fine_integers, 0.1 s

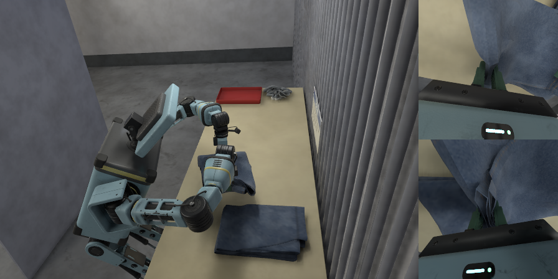R 503 -69 185, 1 14 -99, -1 99 14, 22. L 499 153 186, 0 -16 -99, -1 -99 16, 14. Base. Camera 471 -1128 1127, -2 84 -54, 99 -4 -10
50301,-6860,18508,-114,31245,2194,2181,49863,15305,18581,29761,-190,-14,1441,0,0,0

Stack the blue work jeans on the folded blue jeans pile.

50274,-6856,18632,-115,31239,2158,1305,49838,15380,18686,29772,-146,-12,801,-15,-280,12
